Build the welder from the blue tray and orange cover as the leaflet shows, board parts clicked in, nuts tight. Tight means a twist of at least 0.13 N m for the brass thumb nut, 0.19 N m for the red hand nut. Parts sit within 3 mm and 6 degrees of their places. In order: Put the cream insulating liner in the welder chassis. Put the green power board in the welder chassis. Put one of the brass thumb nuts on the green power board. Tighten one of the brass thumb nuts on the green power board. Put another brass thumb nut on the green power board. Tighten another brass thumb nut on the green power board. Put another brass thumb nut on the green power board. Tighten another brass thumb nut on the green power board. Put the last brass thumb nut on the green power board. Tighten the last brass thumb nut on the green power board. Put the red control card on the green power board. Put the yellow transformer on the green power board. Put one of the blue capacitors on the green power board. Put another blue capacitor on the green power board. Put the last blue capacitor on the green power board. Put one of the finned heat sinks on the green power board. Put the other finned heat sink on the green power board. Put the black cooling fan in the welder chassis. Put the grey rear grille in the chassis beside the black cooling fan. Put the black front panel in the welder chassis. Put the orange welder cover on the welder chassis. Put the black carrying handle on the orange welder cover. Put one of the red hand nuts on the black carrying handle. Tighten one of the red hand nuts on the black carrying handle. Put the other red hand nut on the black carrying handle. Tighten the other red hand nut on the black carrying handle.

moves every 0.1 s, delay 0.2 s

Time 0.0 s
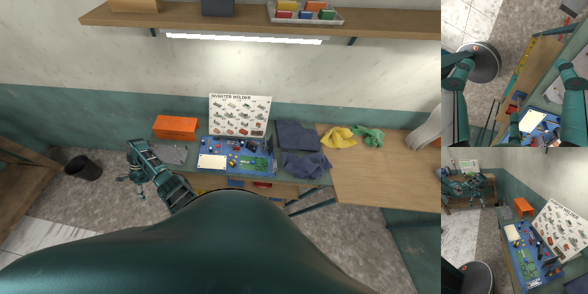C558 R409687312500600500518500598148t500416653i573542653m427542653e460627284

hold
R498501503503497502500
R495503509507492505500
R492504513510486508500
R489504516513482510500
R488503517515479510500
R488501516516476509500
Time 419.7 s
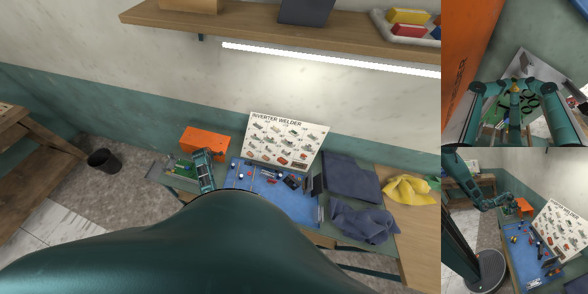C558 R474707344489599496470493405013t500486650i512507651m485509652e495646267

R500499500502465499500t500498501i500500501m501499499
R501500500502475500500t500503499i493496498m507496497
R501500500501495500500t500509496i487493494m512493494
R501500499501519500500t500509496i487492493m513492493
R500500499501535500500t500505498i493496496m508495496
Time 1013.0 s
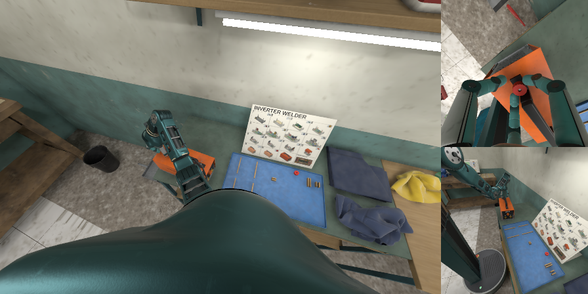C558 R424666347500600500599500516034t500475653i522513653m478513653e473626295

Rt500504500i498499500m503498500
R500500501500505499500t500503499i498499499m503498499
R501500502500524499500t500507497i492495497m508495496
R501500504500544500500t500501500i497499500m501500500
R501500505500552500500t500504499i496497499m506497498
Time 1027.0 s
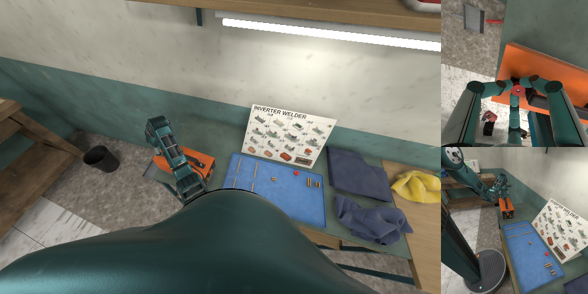C558 R425667350500600499582499442020t500488647i517510651m480511651e473631289

R498500496500456500500t500490504i504502501m498501501
R499500496500448500500i503502501m498501501
R499500496500450500500t500502501i501501501m501499501
R499500497500470500500t500503499i497499499m502499499
R500499499499495501500t500507497i491495496m508495496
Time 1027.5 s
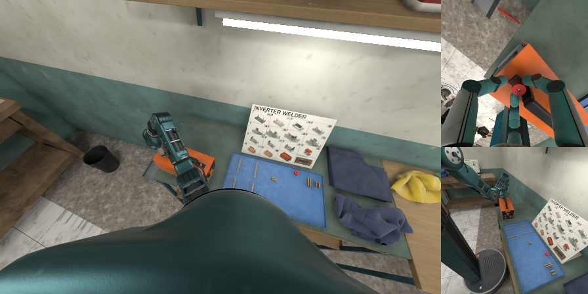C558 R424666348501600500600499499033t500475653i522513652m479512652e474629292

R501499502499522500500t500501500i499499500m501499500
R501500505500543500500t500504499i494497498m506497498
R502500505500553500500t500508497i489494495m512493495
R502500504501550500500t500510495i486492493m515491492
R500499503501530500500t500504498i491495496m511494495
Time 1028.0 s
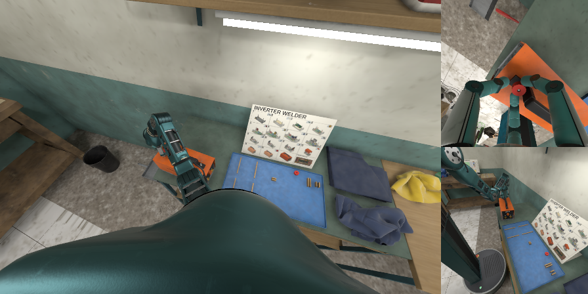C558 R425666349500600499596499472026t500481651i519511652m480511652e474629292

R499499501501505500500t500493502i499499499m503498498
R498499499500478500500t500487504i503502501m498501500
R498500497500456500500i504502501m497501501
R498500496500447500500
R499500495500449500500t500501501i499499501
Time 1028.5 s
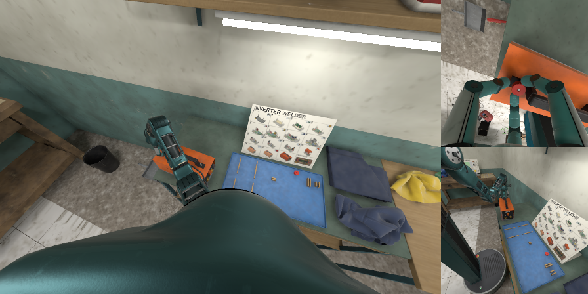C558 R425666349501600500591499459029t500479651i520512652m480512652e474631289

R500499496500469501500t500502500i497498499m503498499
R500499499499494501500t500506498i491495496m509495496
R500500502499522500500t500501500i498499499m502499499
R501500504500543500500t500504498i493496497m506496497
R501499504500552500500t500507497i488493494m512493494
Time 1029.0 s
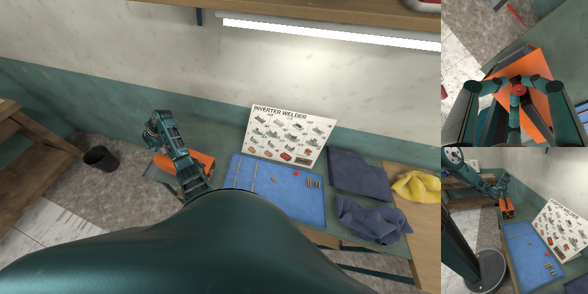C558 R424666347500600500599500514028t500478652i520511652m480511652e473627295

R501499504500550500500t500510496i485492493m515491493
R500499503501530501500t500504498i490494495m511494495
R499499501501505500500t500494502i498499499m504498498
R498499498501478499500t500488504i504502501m498501500
R497500497500456500500t500489504i504502501m498501501
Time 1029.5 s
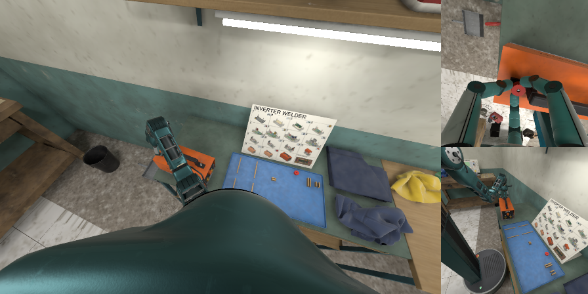C558 R425666350500600499580500440020t500487648i517510651m480511652e473632288

R499500496500447500500i503502501m498501501
R500500495500450500500t500501501i501501501m501500501
R500500496499470501500t500501499i498499499m502499499
R500499499499495501500t500506498i492495497m508495497
R501500502500522500500t500499500i499499500m501500500
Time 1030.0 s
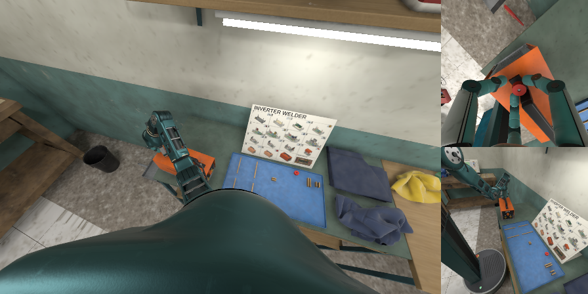C558 R424666347501600501599499513032t500477652i522513653m479512653e473627294

R501500504500543500500t500504499i494497498m506497498
R501500505500552500500t500507498i489494495m512493495
R501500505500550500500t500510496i486492493m515491493
R500499503501530500500t500504498i491495496m511494495
R499499501501505500500t500495502i499499499m503498498
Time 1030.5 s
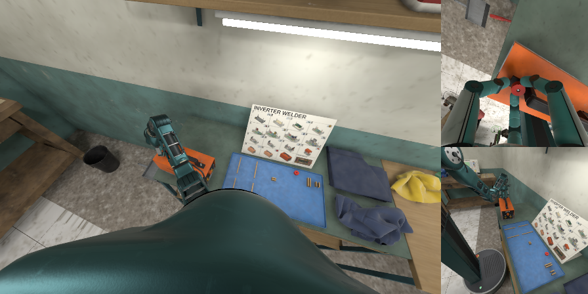C558 R425666349500600499593499462025t500481651i518511651m480511652e474630290

R498500499500478500500t500489504i503502501m498501500
R497500497500457500500t500490503i504502501m497501500
R499500495500447500500t500494502
R500499495500449500500t500501501m502499501
R500499497500469501500t500502499i497498499m503498499
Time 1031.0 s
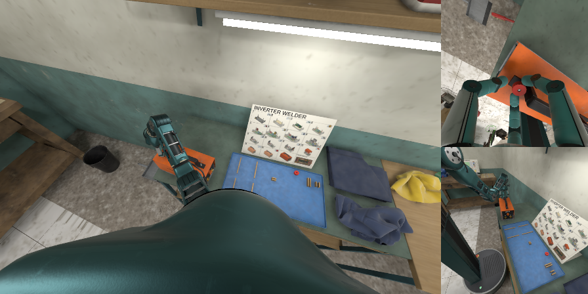C558 R424667348501600500598499479032t500476652i521512652m479512652e474630290

R500500500500494501500t500507497i491495496m509495496
R500500502499522500500t500501500i499499500m501500500
R500500504499544500500t500504499i495497498m506496498
R501500505500553500500t500507498i490494496m512493495
R501499504501550500500t500510496i487492493m516491492
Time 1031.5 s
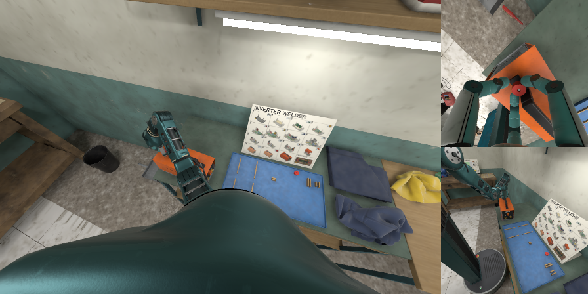C558 R424666348500600500600500501026t500480651i519511651m481511652e474628293

R500499503501530500500t500504498i491495496m511494495
R499499501501505500500t500494502i499499499m503498498
R499499499500477500500t500487504i503502501m498501500
R498500497500456500500i504502501m497501500
R498500496500447500500
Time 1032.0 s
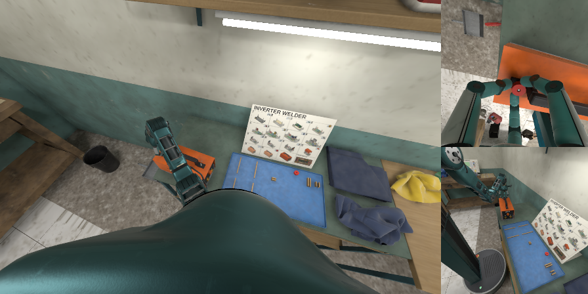C558 R425666349500600500583500445024t500484650i519511652m481511652e473632288

R499500495500449500500
R500499496499467501500
R500499498499488501500
hold
hold
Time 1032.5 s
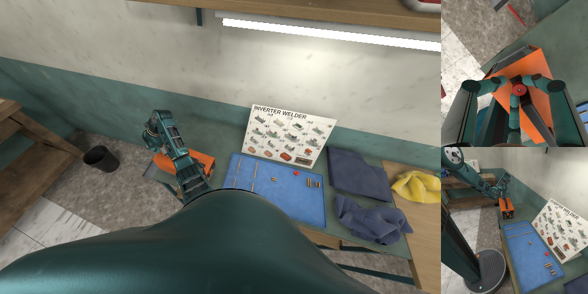C558 R424666347500600500599500517034t500475652i522513652m478513652e473626295

R500500500500501500500t500501500i499499500m501499500
R500501501500506500500t500503499i495497498m505497498
R500501502500524500500t500501500i498499500m501499500
R501500504500543500500t500501499i498499499m502499499
R502499504500552500500t500505498i493496497m508496497
R501499504500550500500t500508497i490494495m511494495
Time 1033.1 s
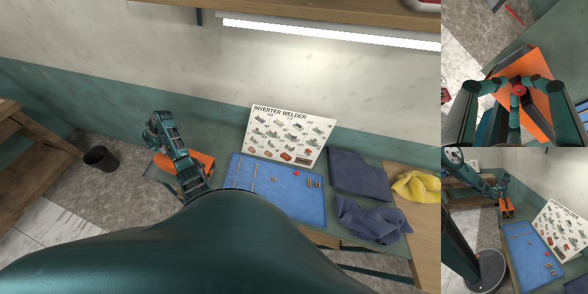C558 R424667348500600500600500508030t500477652i520512652m480512652e474628293

R500500503500530500500t500504499i493496497m508496497
R499500501501505500500t500497501i499500500m502499499
R498500499501477500500t500492503i503502502m498501501
R497500497500456500500i504502502
R498500495500447500500m498501501
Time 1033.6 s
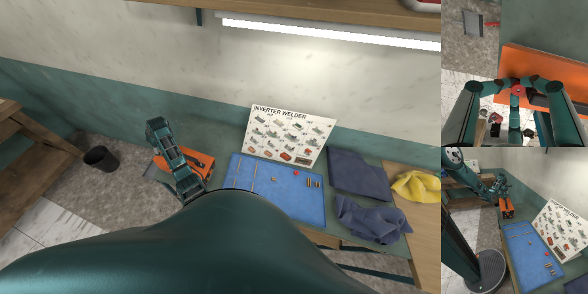C558 R425666350500600500580500441025t500482650i518511651m480511652e473632288

R500500495500449500500t500502500i498499500
R500500497499469501500t500502499i496498498m503498499
R500499499499494501500t500506498i490494496m509495496
R501499502499522500500t500499500i498499499m501499499
R500500504500543500500t500504499i493496497m506497497
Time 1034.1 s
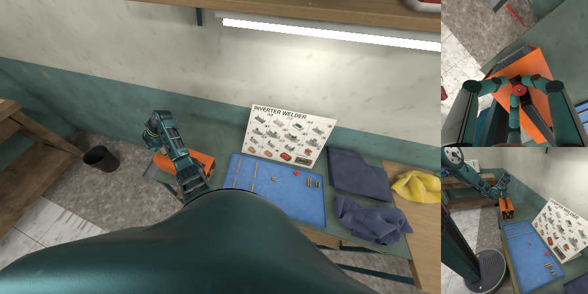C558 R424667348500600501599499513031t500477652i521512653m478512653e473627295

R501499504500552500500t500507497i488493494m512493494
R502499504500550500500t500510496i486492493m516491493
R501499502501531500500t500504498i490494495m511494495
R499499500501506500500t500494502i499499499m504498499
R498499498500477500500t500488505i504502501m499501501
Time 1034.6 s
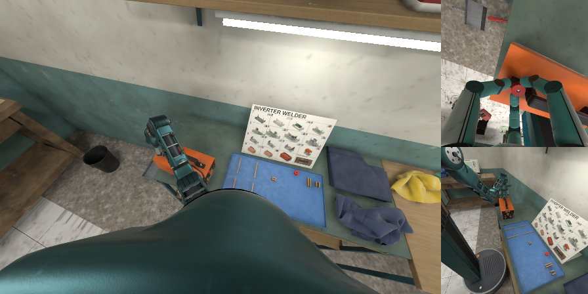C558 R425667350500600499584499446021t500486649i517510651m480511652e474631289

R498499496500456500500i504502501m498501501
R499500495500448500500i503502501m498501501
R500500495500450500500t500502500i501501500m502499500
R500500497500470501500t500504498i496498498m504497498
R500500500500495500500t500508497i489494496m510494496
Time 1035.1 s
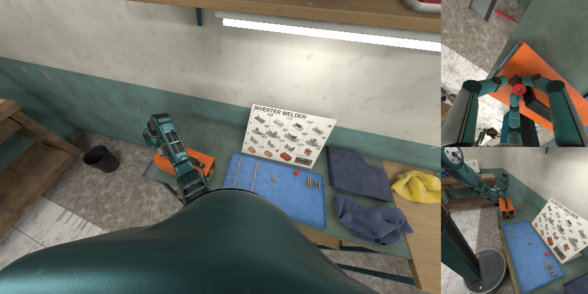C558 R424666348501600500599499489032t500476653i521512652m479512653e474629292

R500500503499522500500t500499500i499500500m501500500
R500500504499543500500t500503500i495497499m506497498
R501500504500552500500t500506498i490494495m512493494
R501500504501550500500t500510496i487493493m516491492
R500499503501530500500t500504498i491495496m511494495
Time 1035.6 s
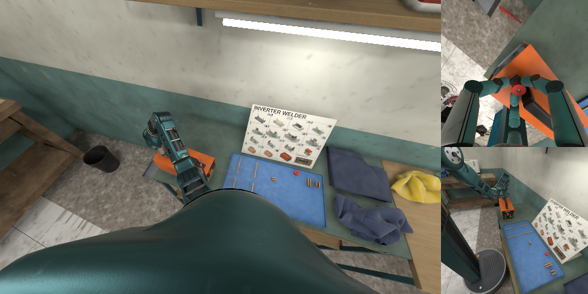C558 R424667348500600499598499482027t500480651i519511652m480511652e474629292

R499499502501506500500t500494502i498499499m503498498
R498499499501478500500t500488504i503502501m498501500
R498499497501456500500t500489503i503502501m497502500
R499500496500447500500m497502501
R499500496500450500500t500501501m499501501
